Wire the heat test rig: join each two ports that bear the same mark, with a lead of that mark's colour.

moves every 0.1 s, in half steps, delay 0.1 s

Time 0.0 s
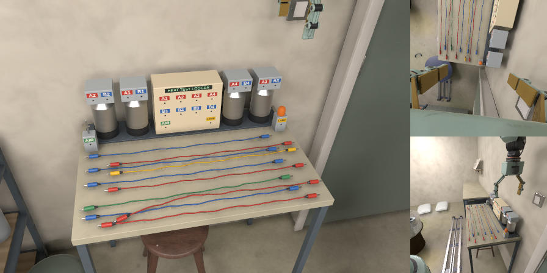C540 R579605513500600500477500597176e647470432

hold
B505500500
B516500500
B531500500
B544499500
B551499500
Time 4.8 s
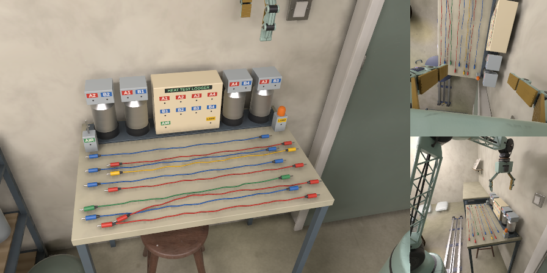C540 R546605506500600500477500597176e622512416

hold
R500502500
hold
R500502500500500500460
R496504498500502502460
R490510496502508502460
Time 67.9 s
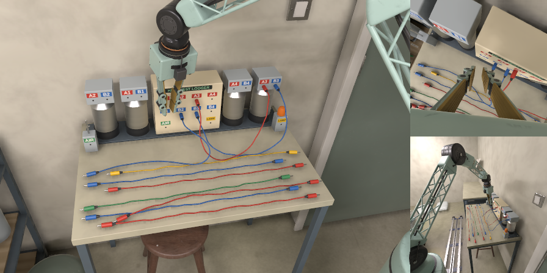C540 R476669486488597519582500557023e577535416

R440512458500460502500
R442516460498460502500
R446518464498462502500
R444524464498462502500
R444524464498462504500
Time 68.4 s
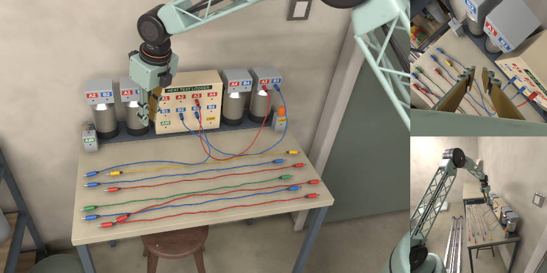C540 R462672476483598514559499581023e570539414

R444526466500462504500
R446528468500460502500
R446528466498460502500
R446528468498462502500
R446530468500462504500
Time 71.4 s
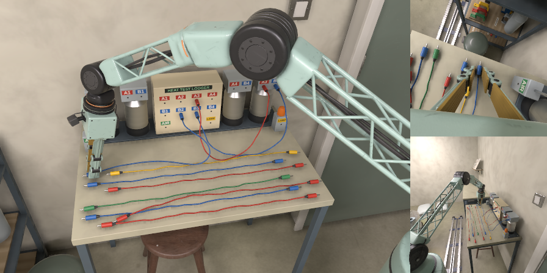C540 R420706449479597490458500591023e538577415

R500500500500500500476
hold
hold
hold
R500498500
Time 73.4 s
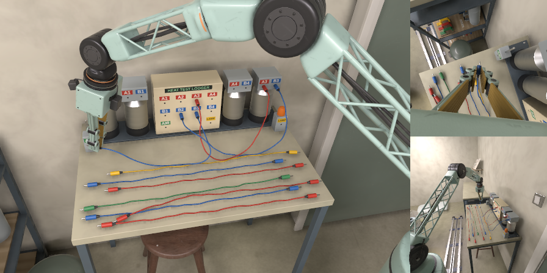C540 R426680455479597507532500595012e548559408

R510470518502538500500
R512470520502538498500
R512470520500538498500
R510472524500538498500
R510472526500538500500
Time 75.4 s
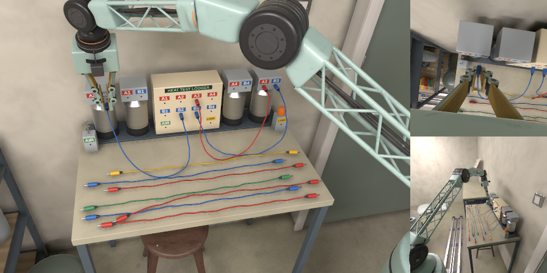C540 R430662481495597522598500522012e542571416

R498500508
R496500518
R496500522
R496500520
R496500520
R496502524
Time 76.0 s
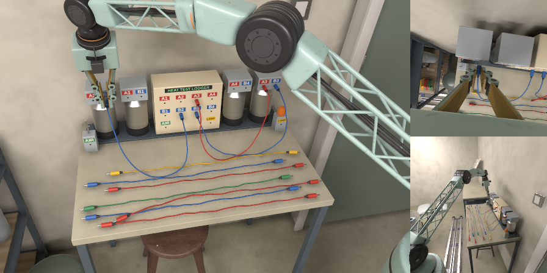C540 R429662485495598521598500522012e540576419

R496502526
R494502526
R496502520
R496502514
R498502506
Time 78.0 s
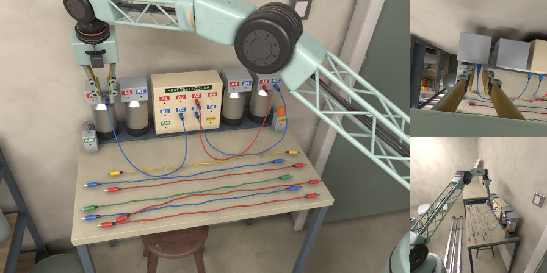C540 R429657485494597522597500524024e541574418

R500476448500466502500
R500488440500462502500
R498502442500462500500
R498514444500462500500
R498522448500462502500
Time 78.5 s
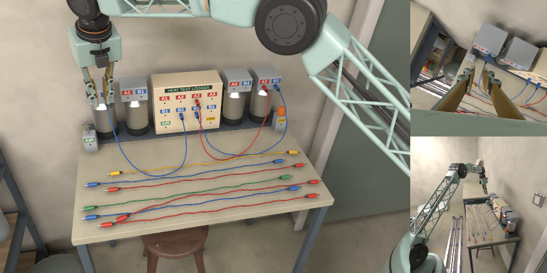C540 R429652472487597520585500553024e549559410

R500526454498462502500
R498532458498464502500
R498536462498464502500
R500536462498462500500
R500540468500462500500
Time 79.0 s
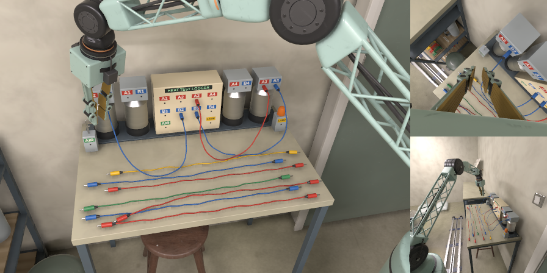C540 R428661458479597514558501581024e553552405

R498544470500462502500
R502546472498462502500
R502546476498464502500
R502548478498464502500
R504550480500462502500
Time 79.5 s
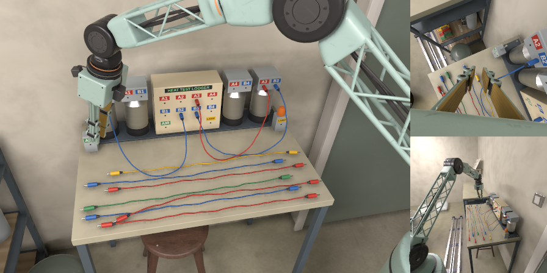C540 R428673451474596506526500596024e554552406

R506554484500462500500
R508556486500462500500
R510560492498464502500
R512558498498466502500
R514548504500470502500
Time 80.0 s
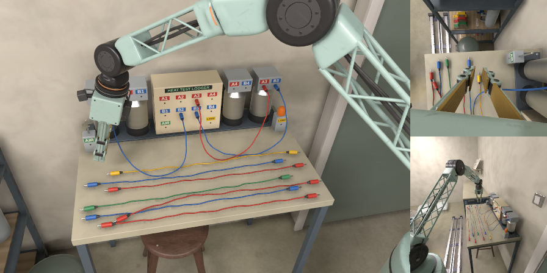C540 R430687447473596499494500600024e552555408

R514542506500474500500
R512530506500486500500
R508524506
R506510502500500500500
R502504502
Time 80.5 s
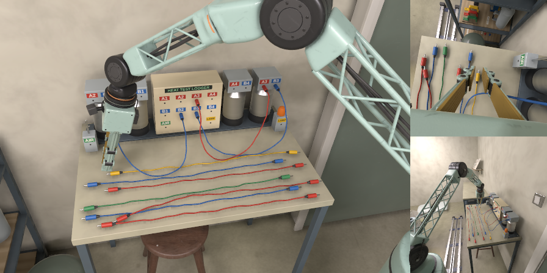C540 R433697449473596494476500597024e551558413

hold
hold
R500500500
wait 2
R510508502
R520518506500498500500
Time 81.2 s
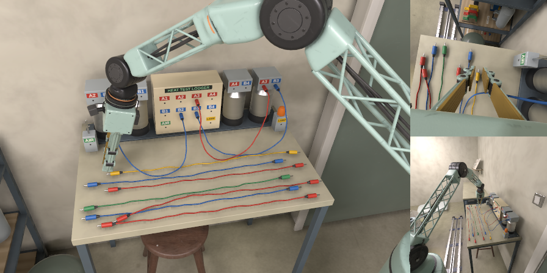C540 R434698449473596494476500597024e551558413

R526526508
R526530508
R520530506500498500500
R512524504
R506516500
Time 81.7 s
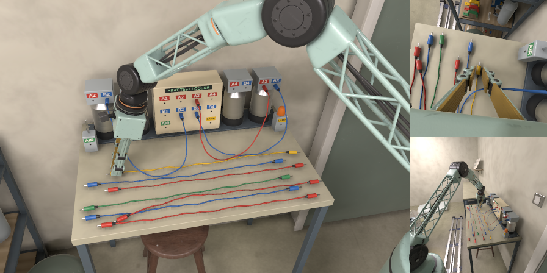C540 R440706451473596493475500597024e552558415

hold
R500502500
R500500500500500500476
hold
hold
hold
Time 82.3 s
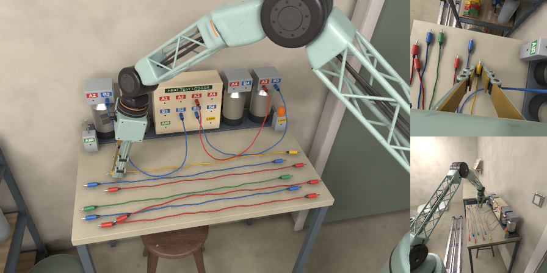C540 R440707451473596493475500597024e551559415

hold
hold
R500498500
R500486498
R500472494500502500500
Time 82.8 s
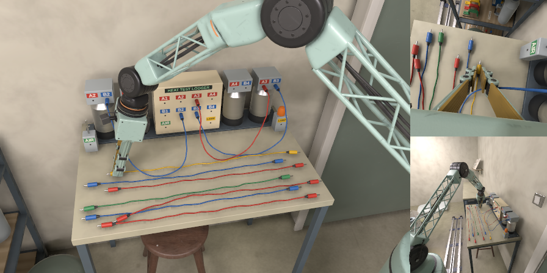C540 R440706451473596493475500597012e551559415

R506458478500508498500
R514450460500514498500
R526442440500520500500
R539436428500524498500
R551438426500526498500
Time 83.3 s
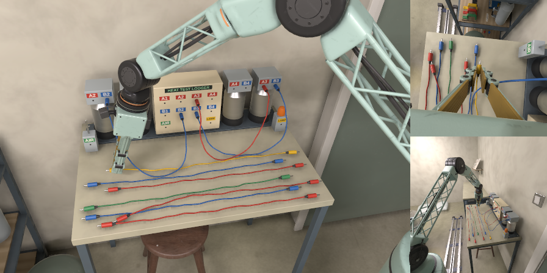C540 R444693441471596497487500599012e560544404

R559438434498528496500
R566438445498528496500
R574438457498528496500
R582438473498530496500
R590440491498532496500
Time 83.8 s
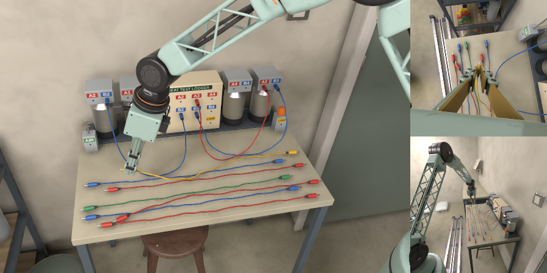C540 R460678426471596504511499599012e575528392

R592446509498532494500
R592452523498532494500
R592460537498532494500
R592466549498532496500
R588478561500532496500
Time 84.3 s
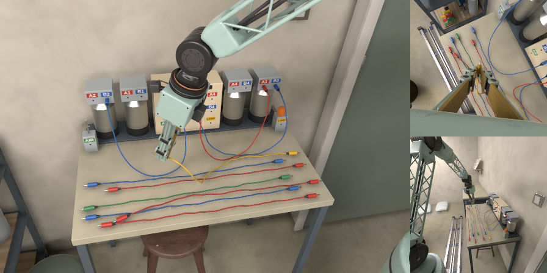C540 R484664429473596511540501592012e597514387

R585486569500534496500
R579500577500534494500
R573508581502534494500
R565524587502534496500
R561532589502534496500
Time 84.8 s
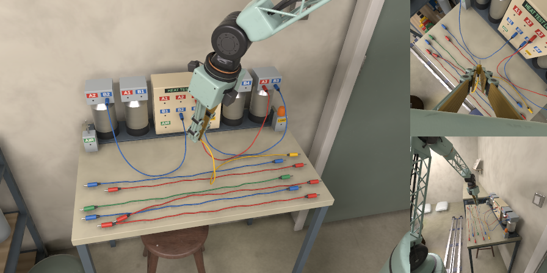C540 R506662447478596517565502576012e609509391

R553544588504532496500
R545554586504532496500
R537564584504532498500
R529570584502532498500
R521576582504530498500
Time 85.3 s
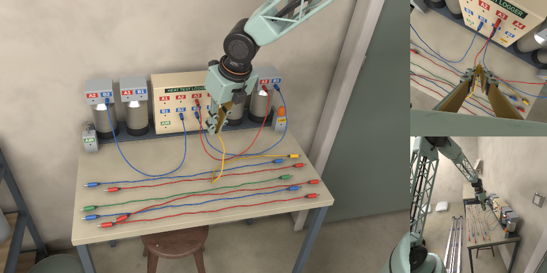C540 R519674469485596522585501553012e606513402

R513578580504530498500
R503578578504528500500
R497572576504526500500
R493556570504520500500
R489536564504514500500
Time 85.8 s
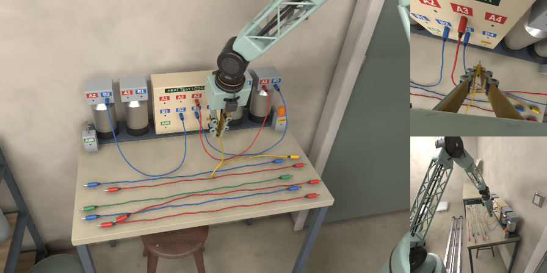C540 R522693489492596525596500529012e593526419

R490518550502508500500
R494508534502504500500
R498500516
hold
R500500502
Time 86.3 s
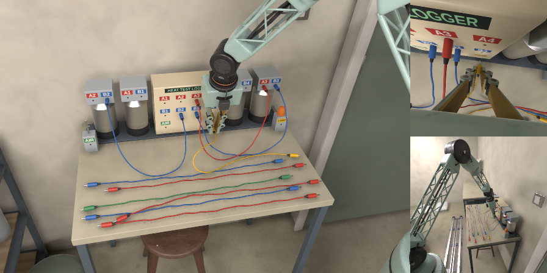C540 R520698500494596526598500521012e589532426

hold
hold
hold
hold
hold
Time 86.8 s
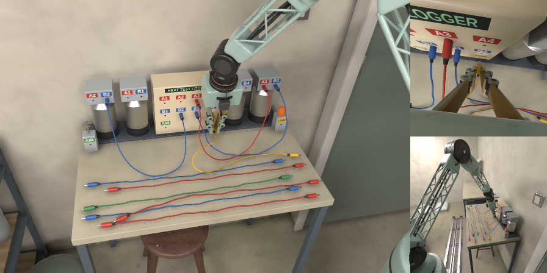C540 R520698500494596527598500522012e589532426

hold
R498500506
R498500512
R496502516
R496500518
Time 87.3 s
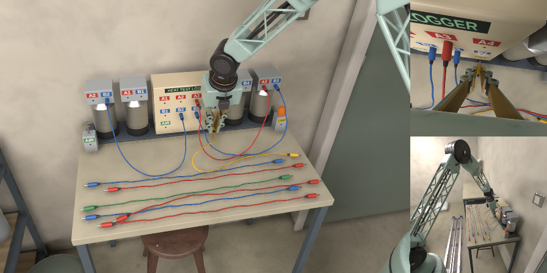C540 R520698502494596527598500521012e588533427

R496500520
R496498522
R494500524
R494500526
R496500520
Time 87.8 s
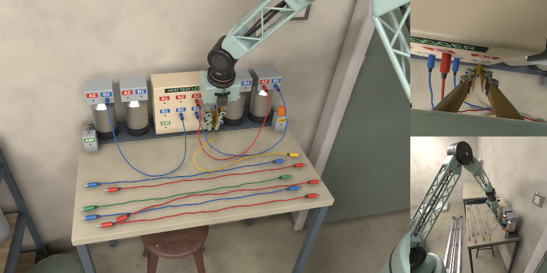C540 R519698506495597526598500522012e588534430

hold
R498500506
R498500500
R500500500
hold
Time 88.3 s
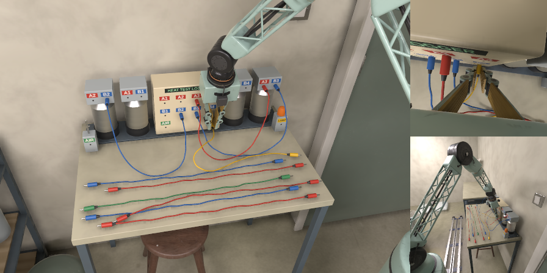C540 R519698507494596526598500522012e588534430

R500500502502500500500
hold
hold
R500500502500500500511
hold
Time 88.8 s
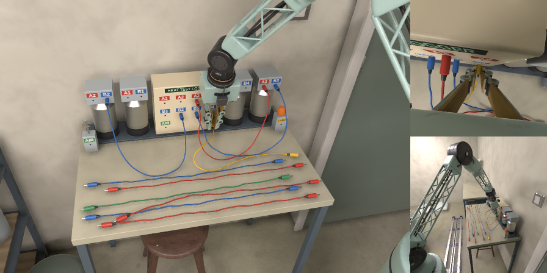C540 R519698507494596527598500522012e588534430

hold
hold
R502498498
R502488496
R502474492500502500500
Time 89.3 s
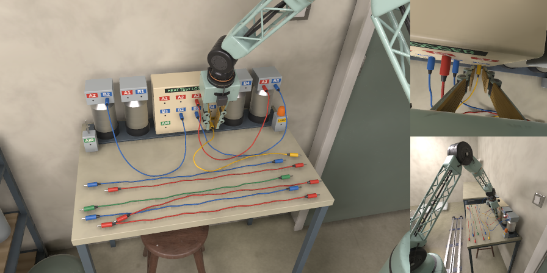C540 R519698507494596527598500522023e588534429

R508460484500510500500
R516450476500518500500
R526450468500528500500
R534456462498534500500
R542466456498538500500
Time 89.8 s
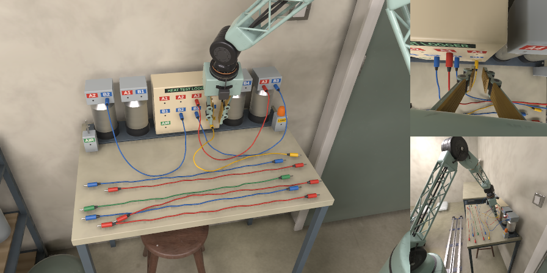C540 R522688502497596528600501509023e593527423

R546474458498538500500
R548482460498538498500
R550488460496538498500
R550494460496540498500
R552496464496540498500
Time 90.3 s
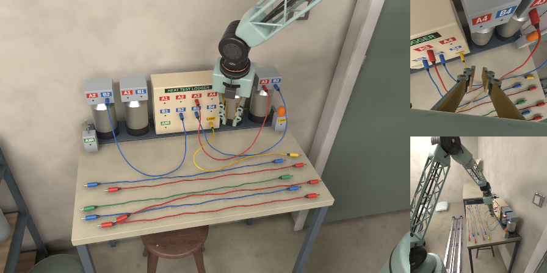C540 R535681491505596527597502474023e600520415

R550500466496538498500
R552502468498538498500
R552506468498538498500
R554510472496538500500
R554512476496538500500
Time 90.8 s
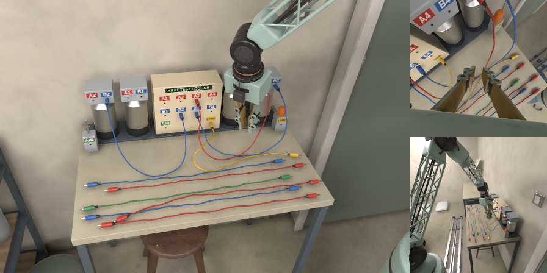C540 R549681482513597523581503442023e604517411

R554512480496538498500
R556514480496538498500
R556516484498538498500
R556518488498538498500
R556520492498538498500
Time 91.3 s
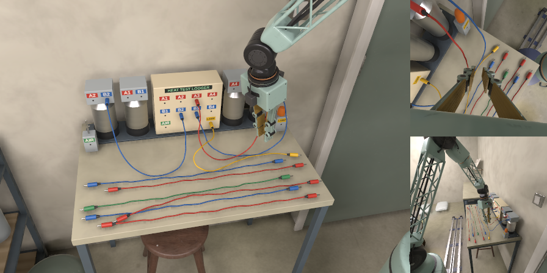C540 R564684476519597515556502417023e609515412

R560520494498538500500
R560522496498538500500
R560522502498536500500
R562526507498536498500
R562524511498536498500
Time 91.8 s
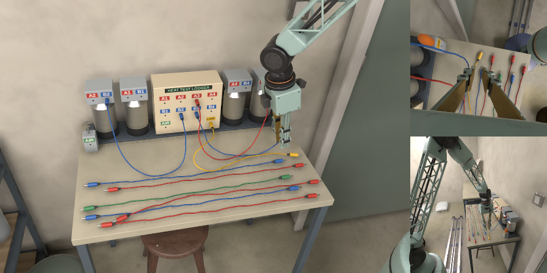C540 R581691475522597505520501402023e614516419

R560526514498536500500
R554522514500530500500
R546518514500524498500
R532514510500514498500
R522510508
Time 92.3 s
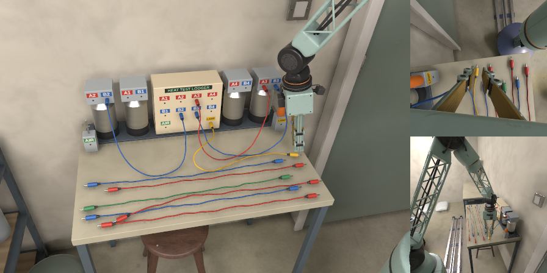C540 R595696479522598498493500400023e618517427

R512504504
hold
R500500500
hold
hold
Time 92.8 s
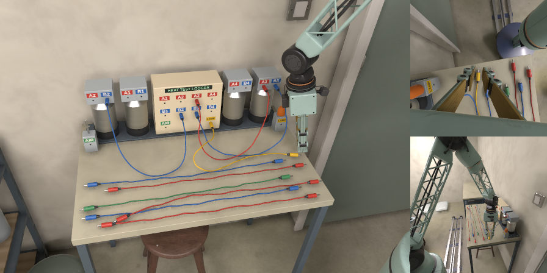C540 R598698480522598498491500400023e619518428

R490508500500496500500
R480518502500492500500
R472528502500490500500
R472530500500492500500
R478528500500494500500
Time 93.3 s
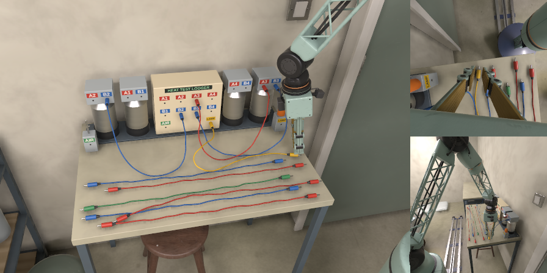C540 R594701480522597499496500400023e615520430

R488524500
R496516500
R498508500
hold
hold
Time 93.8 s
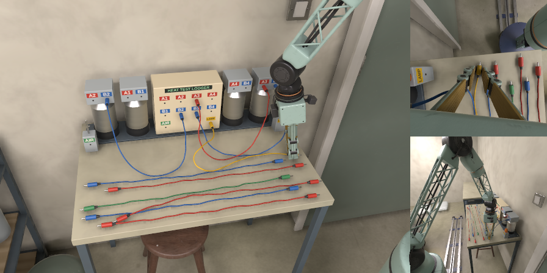C540 R591707480523597499499500400023e610524433

hold
R500500500500500500476
hold
hold
hold
hold
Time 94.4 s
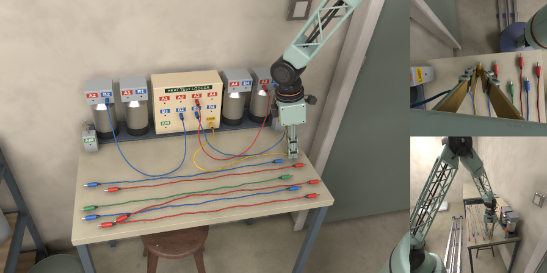C540 R591707480523597499499500400013e611524433

hold
R500498500
R500486500
R502474500500498500500
R504470500500488500500
